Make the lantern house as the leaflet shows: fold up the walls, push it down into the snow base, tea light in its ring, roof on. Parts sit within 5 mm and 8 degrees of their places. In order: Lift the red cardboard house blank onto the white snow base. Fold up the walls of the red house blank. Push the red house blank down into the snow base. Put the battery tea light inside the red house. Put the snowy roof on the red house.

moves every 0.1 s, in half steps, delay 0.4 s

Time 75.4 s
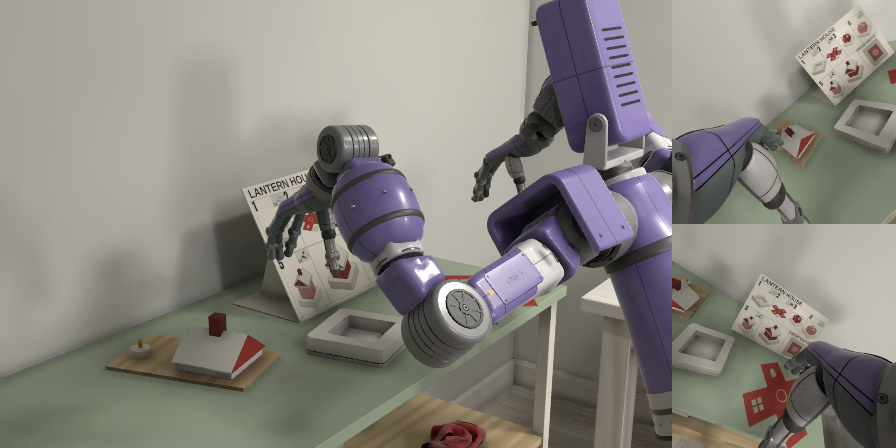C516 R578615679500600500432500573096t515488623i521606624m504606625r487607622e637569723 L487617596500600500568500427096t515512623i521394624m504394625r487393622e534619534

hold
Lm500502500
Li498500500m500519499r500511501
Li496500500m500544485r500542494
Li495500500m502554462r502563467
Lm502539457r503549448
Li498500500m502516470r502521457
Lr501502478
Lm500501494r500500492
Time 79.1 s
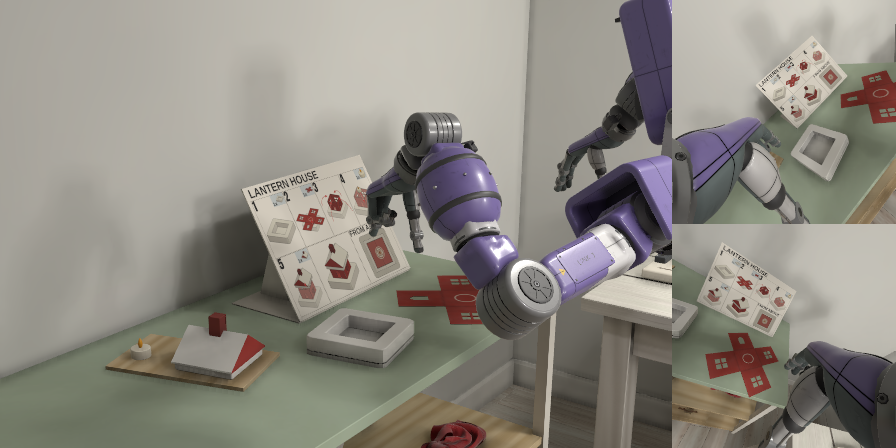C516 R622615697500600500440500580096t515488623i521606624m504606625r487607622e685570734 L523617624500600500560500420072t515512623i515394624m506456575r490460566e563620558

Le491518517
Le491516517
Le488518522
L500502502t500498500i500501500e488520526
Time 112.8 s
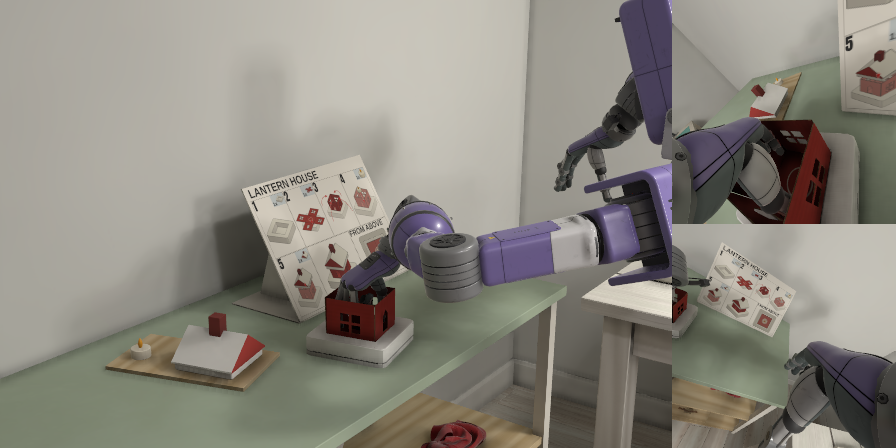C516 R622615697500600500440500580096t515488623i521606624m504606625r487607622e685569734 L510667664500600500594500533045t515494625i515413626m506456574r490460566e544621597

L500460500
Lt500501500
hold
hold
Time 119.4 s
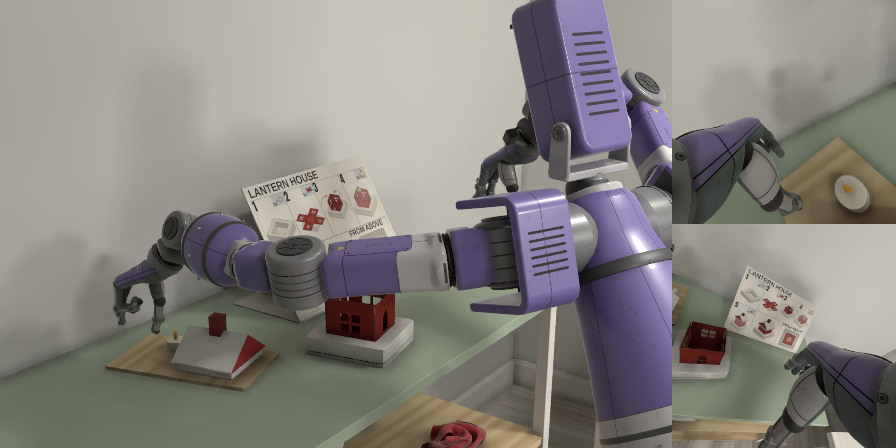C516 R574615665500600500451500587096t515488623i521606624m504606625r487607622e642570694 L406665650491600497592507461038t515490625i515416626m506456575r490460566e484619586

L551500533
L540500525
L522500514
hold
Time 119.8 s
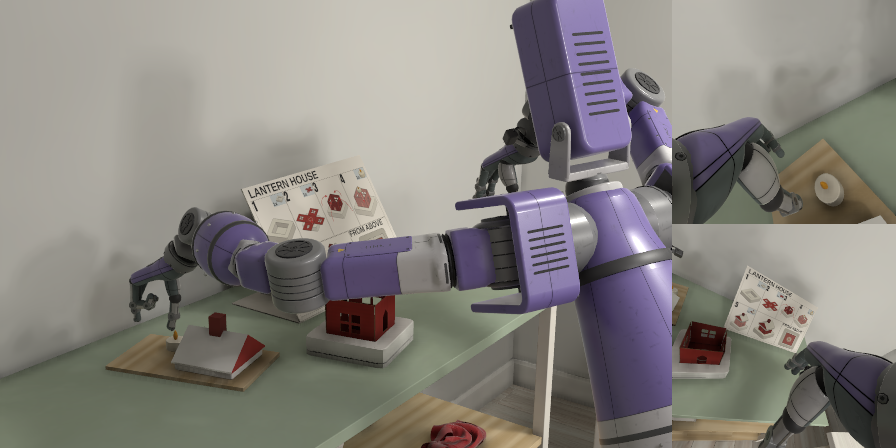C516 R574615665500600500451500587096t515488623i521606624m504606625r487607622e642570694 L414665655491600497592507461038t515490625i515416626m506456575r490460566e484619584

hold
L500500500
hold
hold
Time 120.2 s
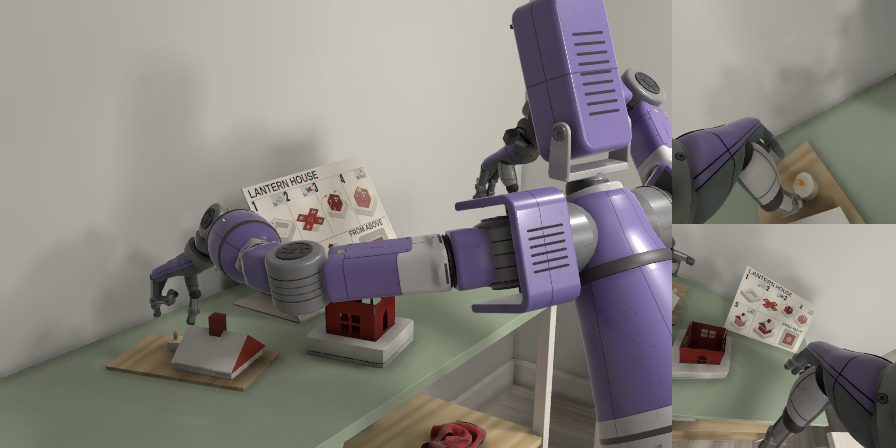C516 R574615665500600500451500587096t515488623i521606624m504606625r487607622e642570694 L421665659491599497592507461038t515490625i515416626m506456575r490460566e484620584

L500500500500486500500
L500502500500474500500t501492499i501509499m500500498r500500499
L500502502500466500500t500499500i500502500m500500499r500499500
L500504500500464500500t500494500i500506500r500500499
L500504500500462500500t499500500i500499500m500500501r500500501e504496537
L500502500498464500500
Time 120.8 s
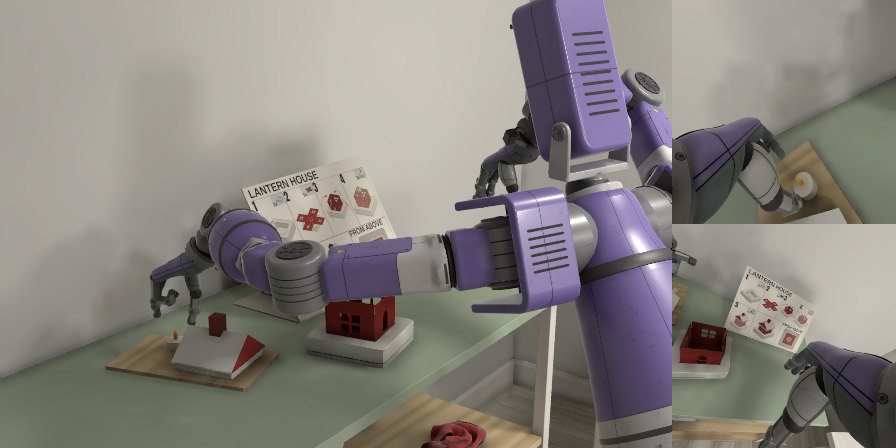C516 R574615664500600500451500587096t515488623i521606624m504606625r487607622e642570694 L421665659491600496594507467038t515489625i515417626m506456575r490460566e484620585

L500500502498464500500t500502500
L500504500500462500500t500501500
L500504500500464502500
L500508500500466500500
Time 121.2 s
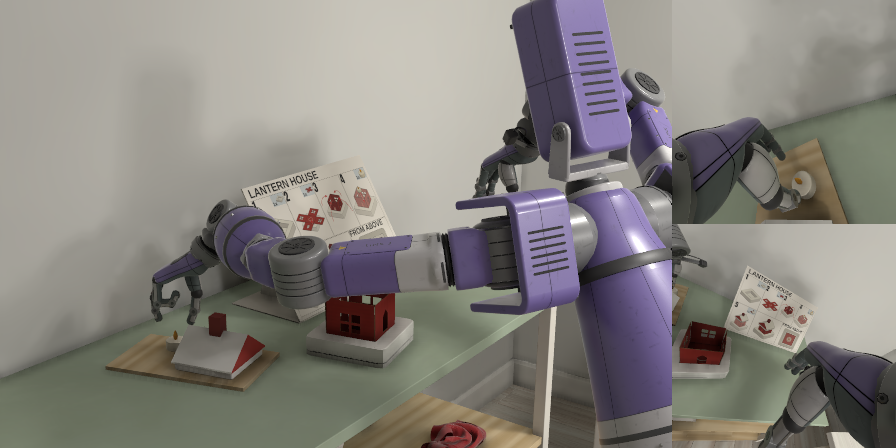C516 R574615665500600500451500587096t515488623i521606624m504606625r487607622e642570694 L421666659493600495599507489030t515484625i515423625m506456574r490460566e485620591

L500524500498474500500
L500544500498484500500
L500552500
L500548500
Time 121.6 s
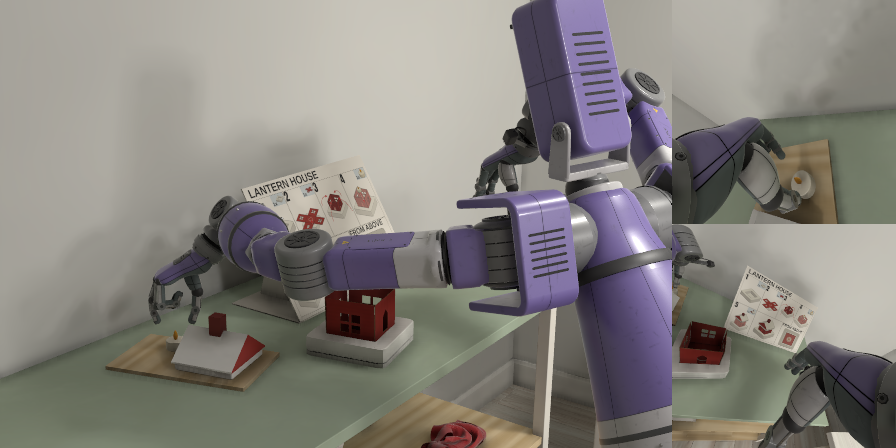C516 R574615665500600500451500587096t515488623i521606624m504606625r487607622e642570694 L421666659494600492598507519032t515486624i515421625m506456574r490460567e487620601

L500530500
hold
hold
hold
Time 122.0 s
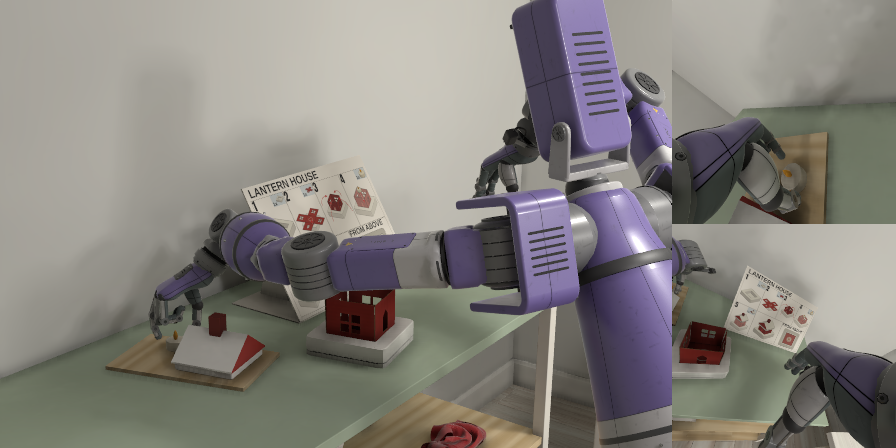C516 R574615665500600500451500587096t515488623i521606624m504606625r487607622e642570694 L421675659496599491595507529032t515486624i515421625m506456574r490460567e489623607

Lt500495500i500505500
hold
Lt500495500i500505500
Lt500496500i500504500
Lt500496500i500504500
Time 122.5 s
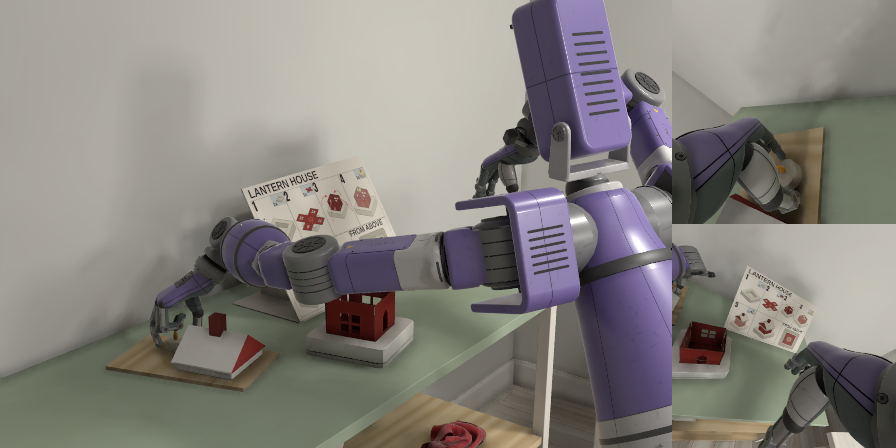C516 R574615665500600500451500587096t515488623i521606624m504606625r487607622e642570694 L421677659495599491596507529032t515486624i515421625m506456574r490460567e490625607

Lt500496500i500504500
Lt500496500i500504500
Lt500498500i500502500r500500499
Lt501492498i501508498m500500498r500500498
Lt501487497i501513497m500500497r500500497
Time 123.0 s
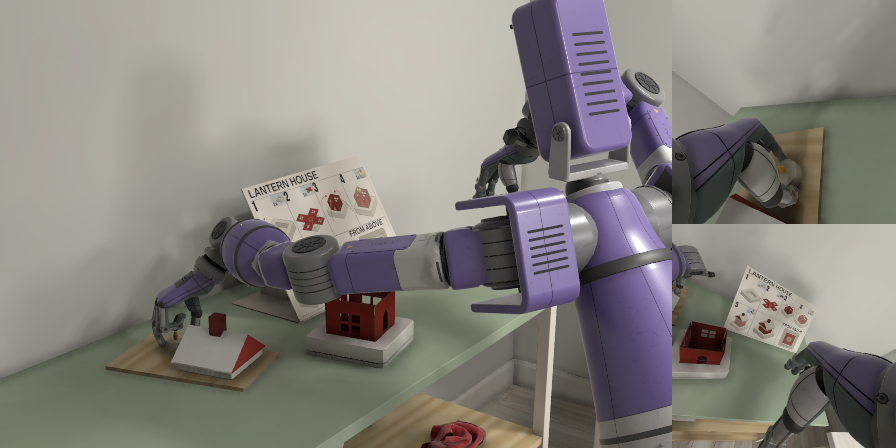C516 R574615665500600500451500587096t515488623i521606624m504606625r487607622e642570694 L421677659495599491596507529022t515479625i515428625m506456574r490460567e490625607

Lt501486497i501513497m500500497r500500497
Lt501485497i502514497m500500497r500500497
Li502514497m500500497r500500497
Lm500500497r500500497
Lm500500497r500500497
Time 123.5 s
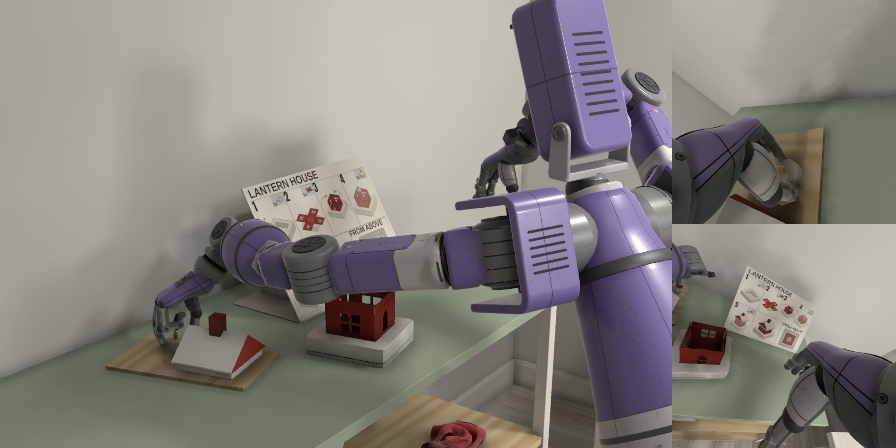C516 R574615665500600500451500587096t515488623i521606624m504606625r487607622e642570694 L421677659495599491596507529019t515477624i515430625m506456572r490460564e490625607

L502484500
L502456500m500500497r500499497
L514430500502508500500e483470469
L536420502500522500500m500500497e477468443
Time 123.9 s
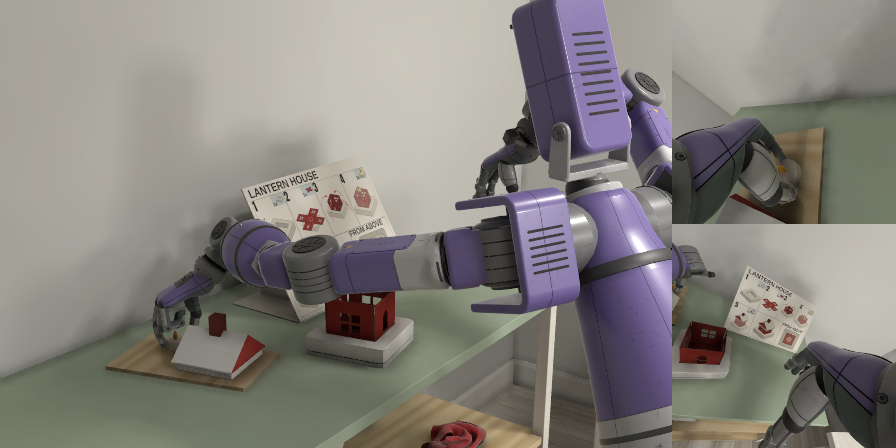C516 R574615665500600500451500587096t515488623i521606624m504606625r487607622e642570694 L421677659495599491596507529018t515476624i516430625m506456568r490460560e490625607

L555430501500532500500m500499498r500499499
L562452502500536500500
L564470503500536500500
L568480503498538498500
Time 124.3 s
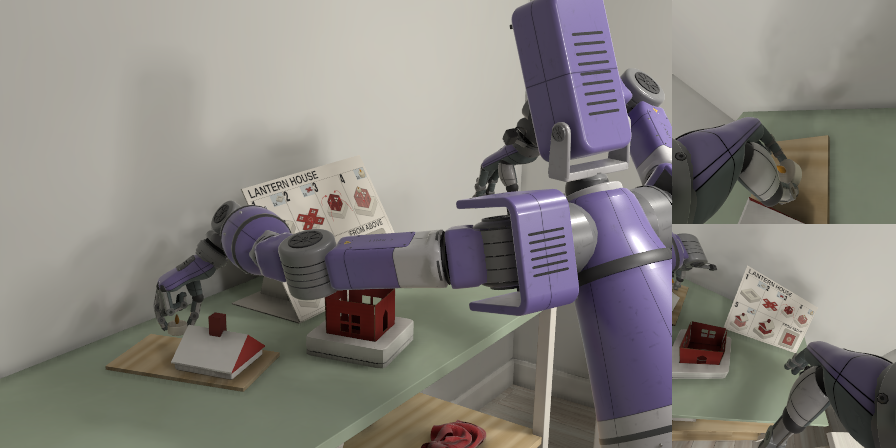C516 R574615665500600500451500587096t515488623i521606624m504606625r487607622e642570694 L423667659495600492597507525018t515476624i515430625m506456565r490459557e488622604

L568484503498538498500
L566484505500538498500
L566482505500540498500
L566482505500538498500
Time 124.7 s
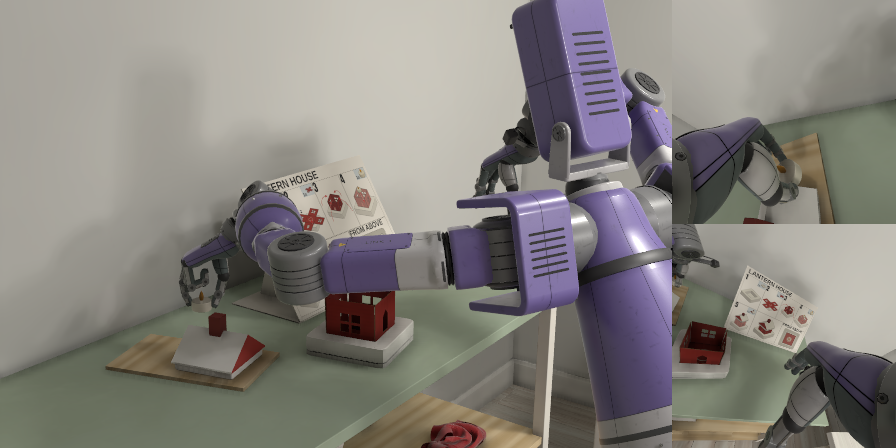C516 R574615665500600500451500587096t515488623i521606624m504606625r487607622e642570694 L434658660492599493600508503019t515476624i515430625m506455563r490458556e484618591

L566484503498538500500
L566484503498538500500e499486469
L566482503500538498500
L566480505500538498500
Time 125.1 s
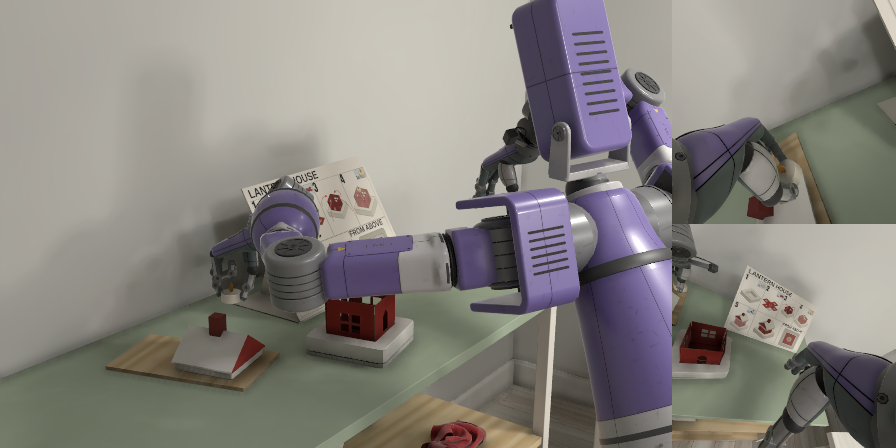C516 R574615665500600500451500587096t515488623i521606624m504606625r487607622e642570694 L450653661491599496596508471019t515476624i515430625m506455563r490458556e483617581

L566480505500540498500
L564482505500538498500
L564484503500538500500
L566482503500538500500
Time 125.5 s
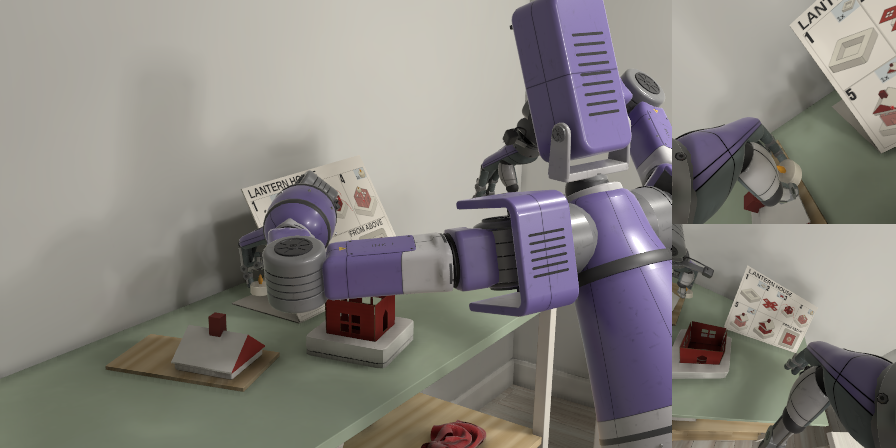C516 R574615665500600500451500587096t515488623i521606624m504606625r487607622e642570694 L464650661490599498584507446019t515476624i515430625m506455563r490458556e483615575

L564482503500538498500
L564482505500538498500
L564482505500538500500
L566482503500538500500
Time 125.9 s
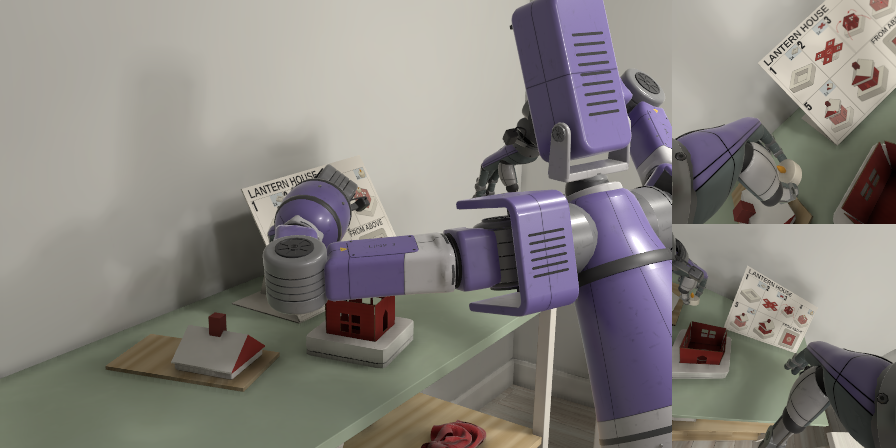C516 R574615665500600500451500587096t515488623i521606624m504606625r487607622e642570694 L478646662489599501565508425019t515476624i515430625m506455563r490458556e483614571

L564482503500536500500e500490502
L564482505500538500500e499492506
L562496504498538498500e499496506
L558520504498534498500
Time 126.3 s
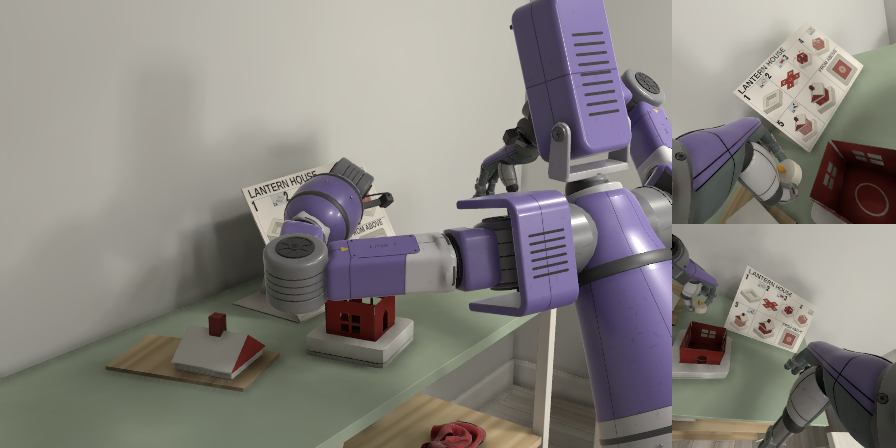C516 R574615665500600500451500587096t515488623i521606624m504606625r487607622e642570694 L492642663490599504542508410019t515476624i515430625m506455563r490458556e483613569

L544540503500526500500
L524556502500514500500
L506548499
L500524498
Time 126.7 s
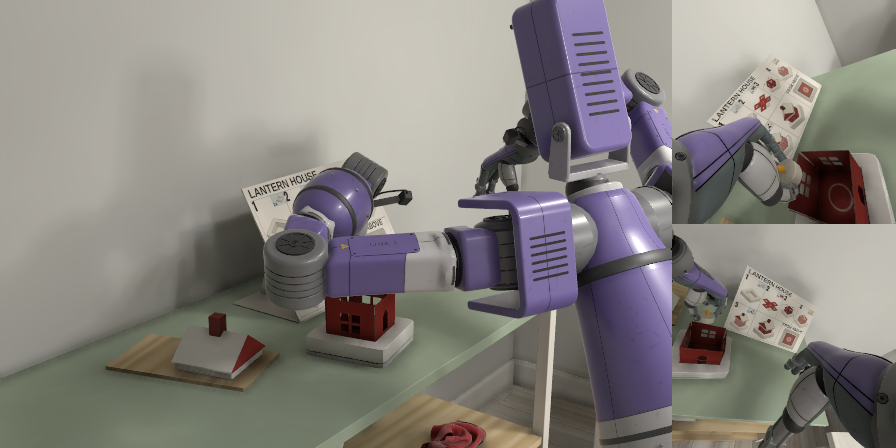C516 R574615665500600500451500587096t515488623i521606624m504606625r487607622e642570694 L505640664492600506516507402019t515476624i515430625m506455563r490458556e483612570

hold
hold
hold
hold
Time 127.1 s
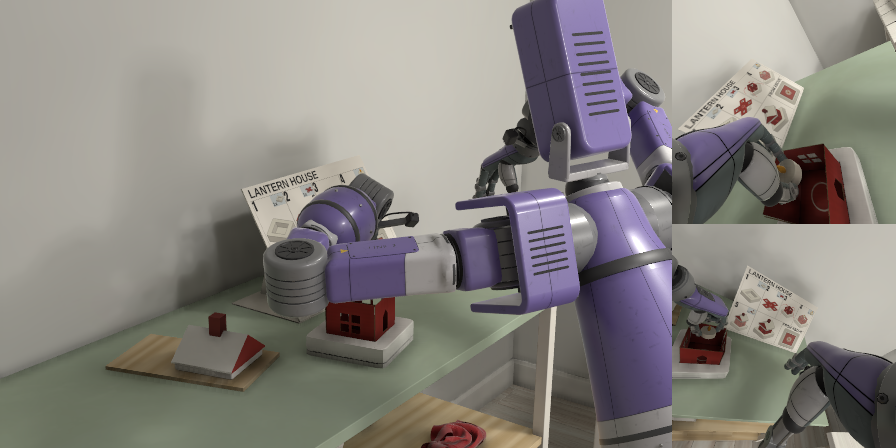C516 R574615665500600500451500587096t515488623i521606624m504606625r487607622e642570694 L510649664492599506507507401019t515476624i515430625m506455563r490458556e484615569

L498530502
L496560501
L498578500
L500582498
L500578500
L500568500
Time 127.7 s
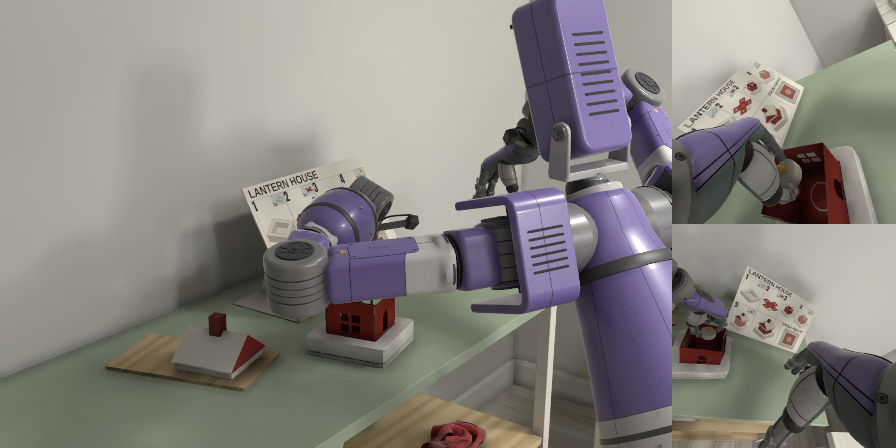C516 R574615665500600500451500587096t515488623i521606624m504606625r487607622e642570694 L510652664492600506508507401019t515476624i515430625m506455563r490458556e484616569

L500554500
L500540500
L500520500
hold
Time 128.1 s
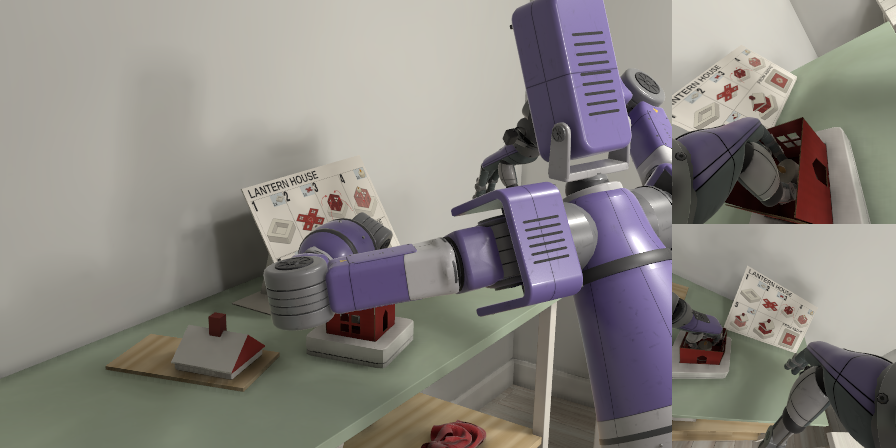C516 R574615665500600500451500587096t515488623i521606624m504606625r487607622e642570694 L510667664492600506508507401019t515476624i515430625m506455563r490458556e484621568

hold
hold
L500500500t500493499i501507499
Lt500499500i500500501
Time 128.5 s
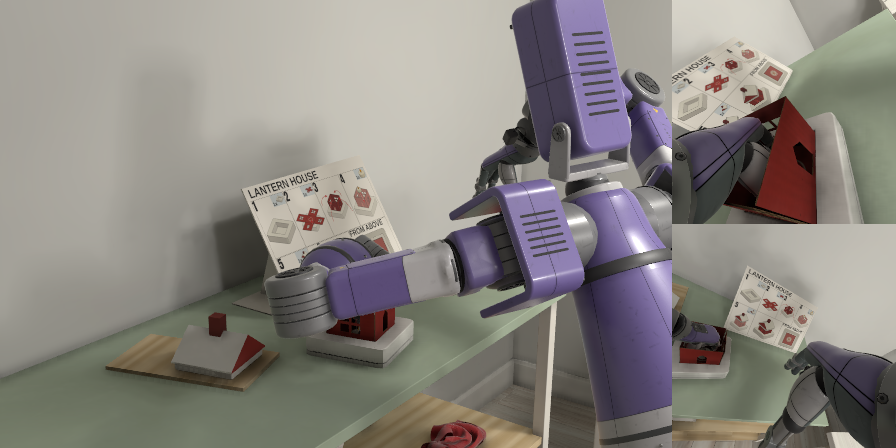C516 R574615665500600500451500587096t515488623i521606624m504606625r487607622e642570694 L510677664492599506508507401019t515476624i515430625m506455563r490458556e485624568

Lt500501500i500499500
L500500500t500502500i500499500
Lt500502500i500498499
L500494500t500503500i500498500
L500472500t500505500i500495500m500501504r500501504e496482499
L498442500i500497500m500500506r500501505
L500416500i500498500m500500506r500501505
L500400500m500500506r500501505
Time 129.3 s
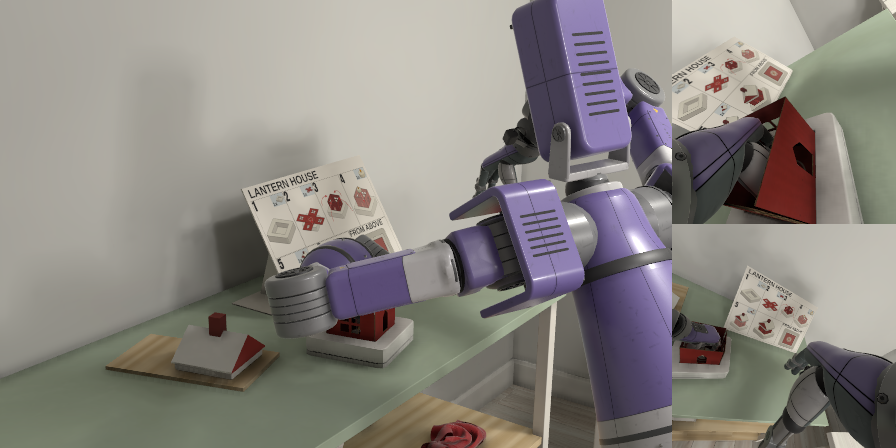C516 R574615665500600500451500587096t515488623i521606624m504606625r487607622e642570694 L510677664492600506508507401023t515479625i515427625m506455563r490458556e485624568

L498396498m500501505r500501504
L492394497r500500503
L475402492500506500500r500500502
L454416484498510498500
